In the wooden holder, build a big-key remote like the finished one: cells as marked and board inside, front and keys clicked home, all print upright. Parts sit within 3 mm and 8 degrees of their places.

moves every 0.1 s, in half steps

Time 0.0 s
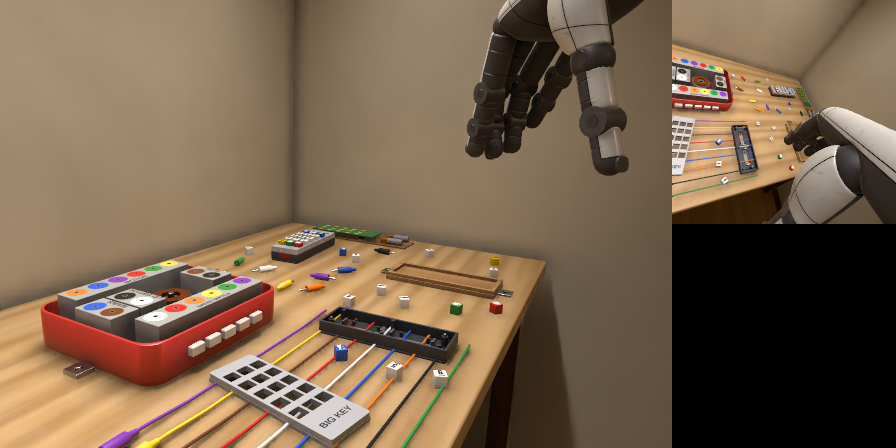C512 R545509365500600500467500594136t521485675i530648677m506649678r482650673l460647646e571411235

R498500496
hold
Ri501500500m501500500r500485502l500497502
Ri503500500m502500500r501441491l502469509
Rm503500500r502416458l509424494
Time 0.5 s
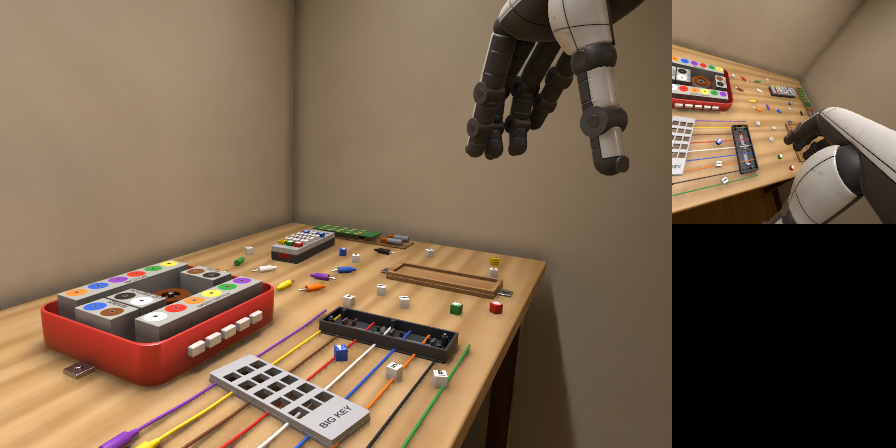C512 R545509365500600500467500594136t521485675i531648677m507649678r482627674l461639650e571411235

Ri503501500r503429424l511413455
Rr501467433l506445432
Rr501494464l502484451
Rl501501481
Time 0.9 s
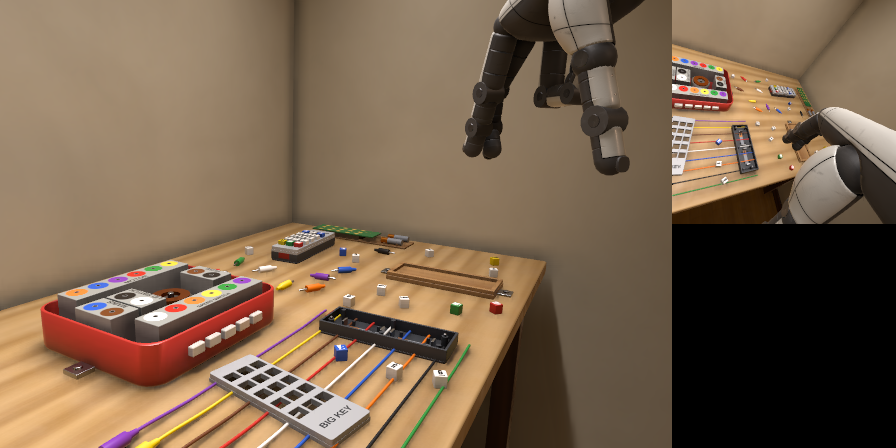C512 R545509365500600500467500594136t521484675i534648677m509649678r485557596l469554592e571411235

Ri500499500r501500498l501501494
R492506488500502500500t500506502i500494501m500494500r501500499l501501495
R484514476500504500500t500511502i500489501m500488500l500501496
R472522462502510500500t500511501i500493499m500488500
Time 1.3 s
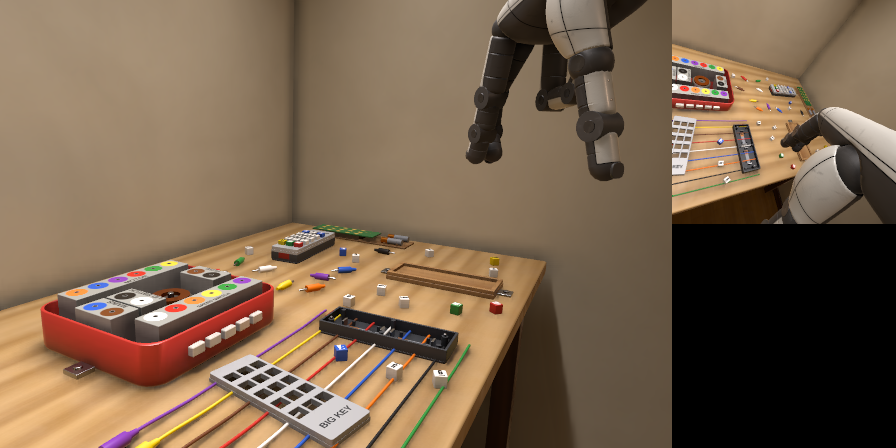C512 R544511363500600500469500595130t522490677i534639680m509643678r486557594l470555585e572411234

R460528452502514500500t500511500i500496498m500488500
R454530448500516500500t500509499i500494498m500488500
R450534450498516500500t500511500i500489500m500488500
R452536460500516500500t500512500i500488500m500488500
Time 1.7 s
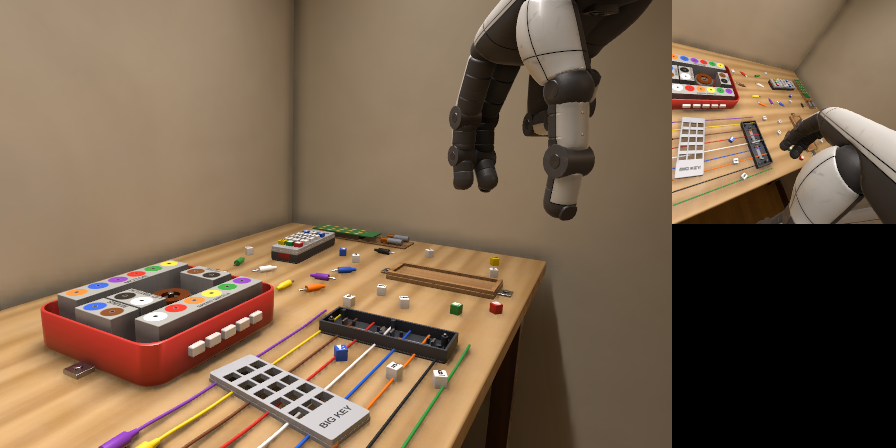C512 R535517354500600500480500598103t522503677i533629678m509627678r486557594l470555585e576412228

R452536464500516500500t500512500i500487500m500488500
R452534466500516500500t500511500i500490500m500495500
R450536466500518500500t500503500i500495500m500495500
R444542468500518502500t500503500i500498500
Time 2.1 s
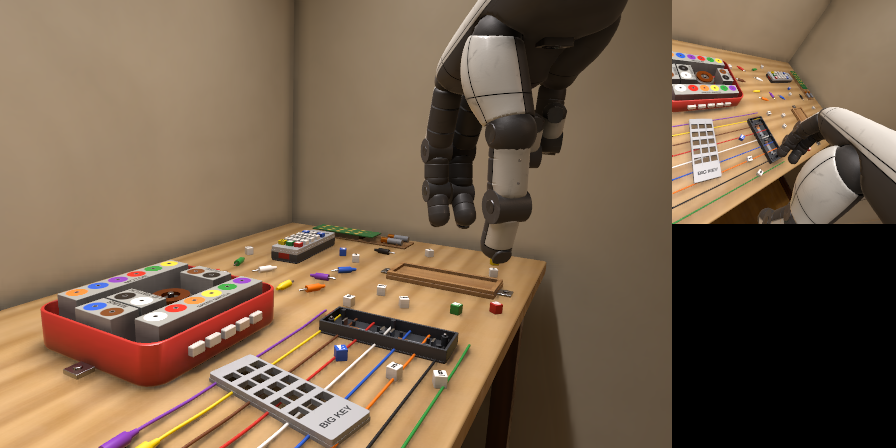C512 R527523348500600501491499600080t522516677i533616678m509618678r486557594l470555585e579412232

R438548470500520502500t500505500i500497500m500496500r500500499l501500499
R436550470500520500500t499500500i500499500m500499500
R428556468498522500500t500501500
R414568466498526502500t500499500
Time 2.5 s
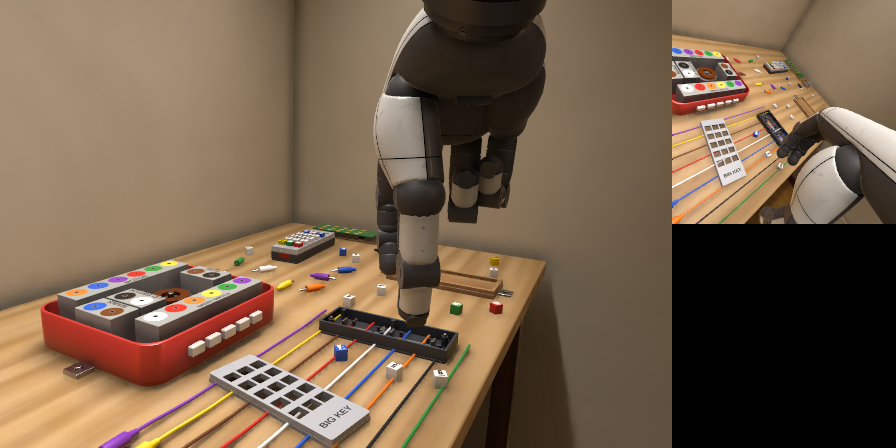C512 R512535341501600502508498600075t521518677i533614678m509615678r486557593l470555584e573410245

R400578464500530502500r500500501
R390580462500530500500
R390574462500528500500
R396566462500528502500
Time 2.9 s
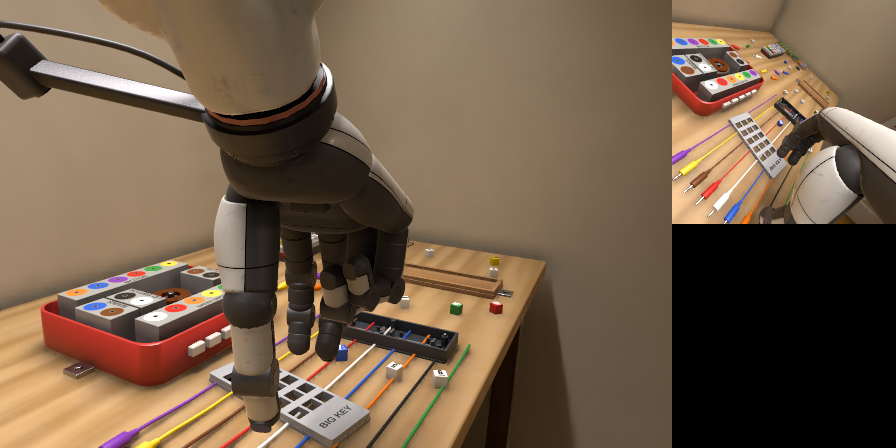C512 R489551333502600503531497595075t521518677i533615678m509615678r486557594l470555584e546414261

R404558464500526502500
R428544472498518502500
R456528482498510502500
R480512492498504502500
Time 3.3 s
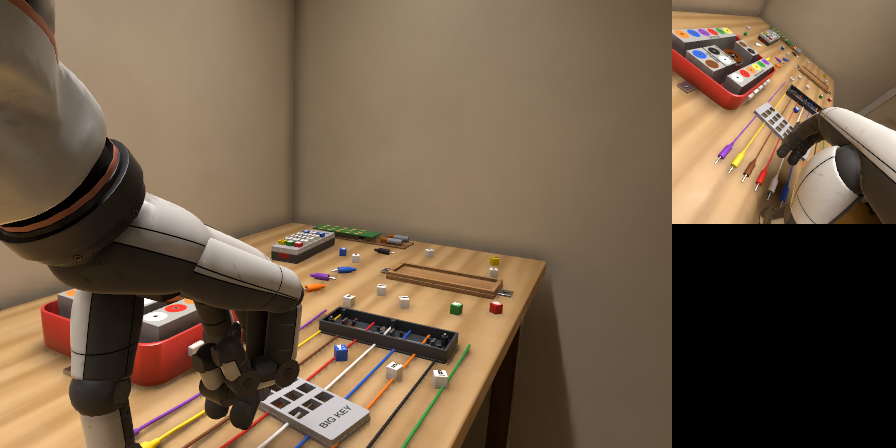C512 R473560327502600503545496589075t521518677i533615678m509615678r486557594l470555584e527423265

hold
hold
hold
B504496500
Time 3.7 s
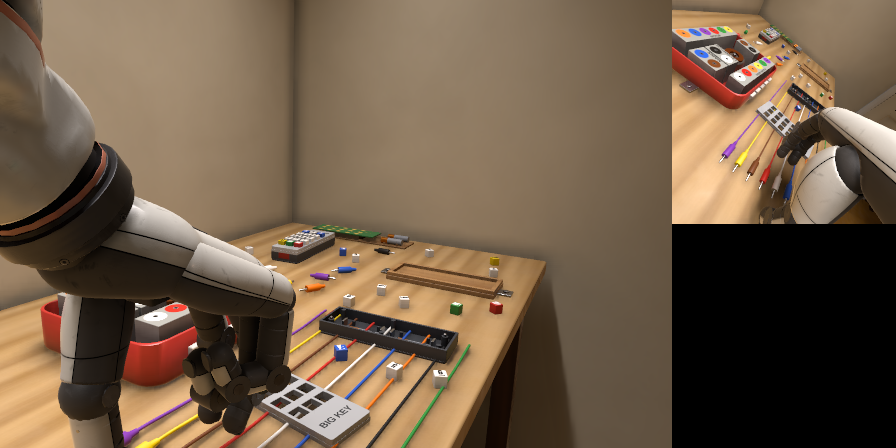C512 R473561327501600502545497589075t521518677i533615678m509615678r486557594l470555584e527423265

B510488500
B517479500
B523471500
B528465500
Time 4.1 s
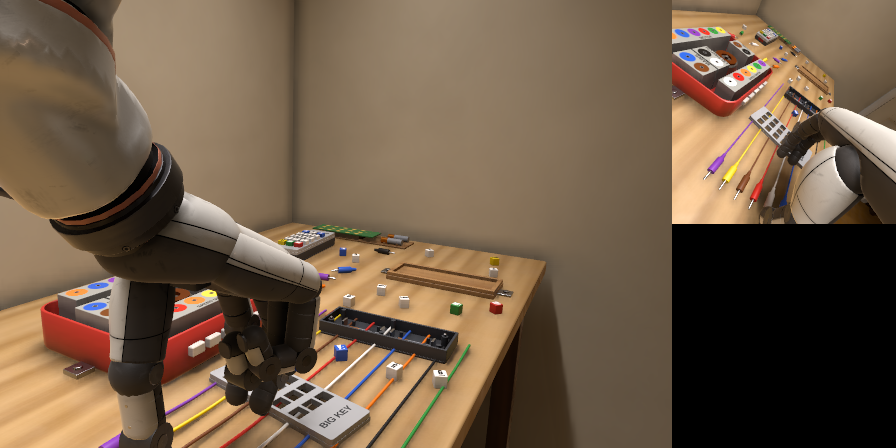C512 R478561335502600503545497589075t521518677i533615678m509615678r486557594l470555584e533423274

B533459500
B537454500
B540450500
B542448500
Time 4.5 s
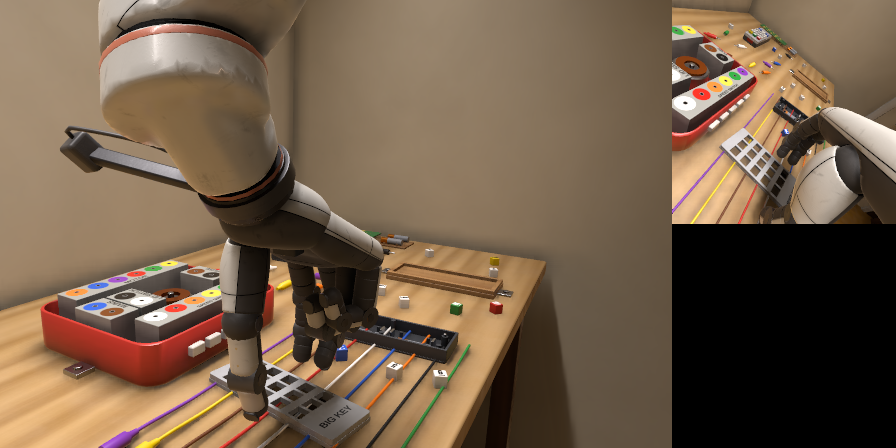C512 R491561357502600502545497589075t521518677i533615678m509615678r486557594l470555584e546423296

B543448500
B541451500
B538453500
B535457500
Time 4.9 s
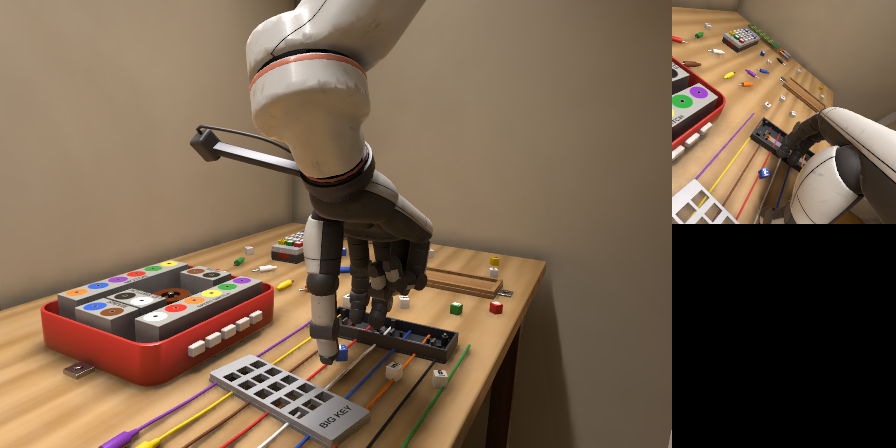C512 R506561382501600502545498589075t521518677i533615678m509615678r486557594l470555584e561423321

B530462500
B525468500
B519476500
B513485500
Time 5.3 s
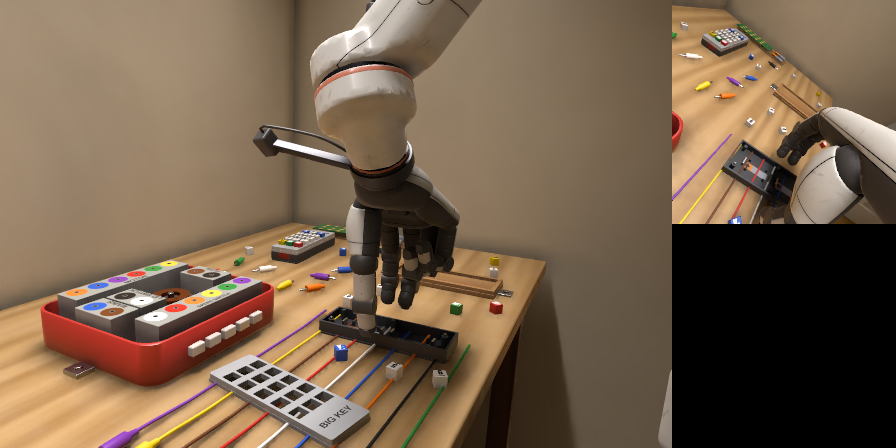C512 R516561398501600502545498589075t521518677i533615678m509615678r486557594l470555584e571423336

B506493500
hold
hold
hold
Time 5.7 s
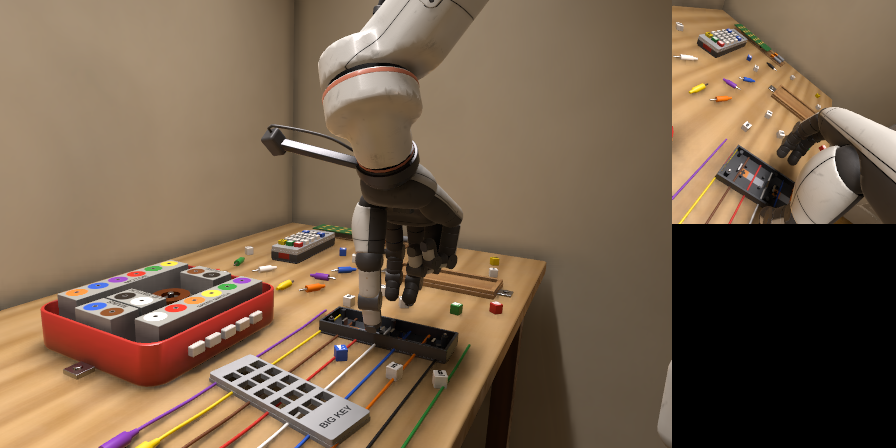C512 R517561399501600502545498589075t521518677i533615678m509615678r486557594l470555584e572423338

hold
hold
hold
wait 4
R500500500500502500500
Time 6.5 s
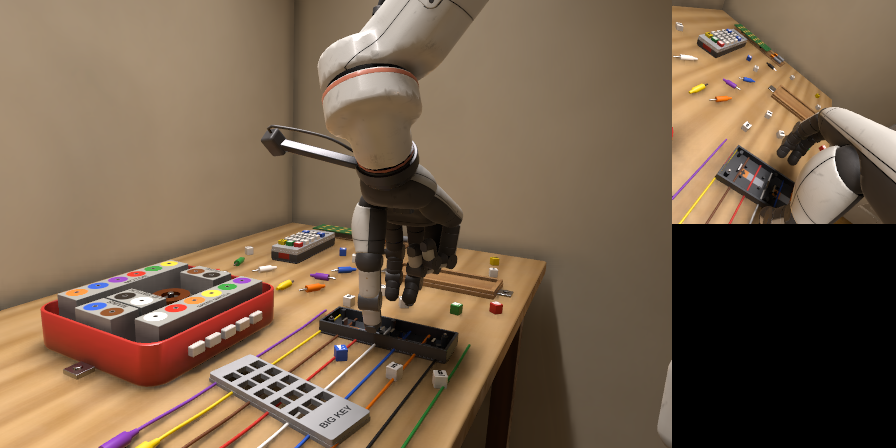C512 R517561399501600502545497589075t521518677i533615678m509615678r486557594l470555584e572423338

R500504500
hold
R502502500502500500500
hold
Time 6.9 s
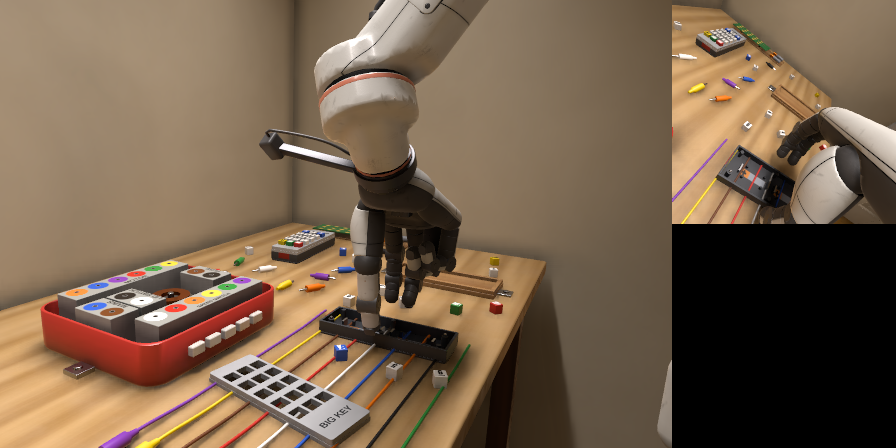C512 R517562399502600503546497589075t521518677i533615678m509615678r486557594l470555584e571423338

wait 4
R504498498
hold
hold
hold
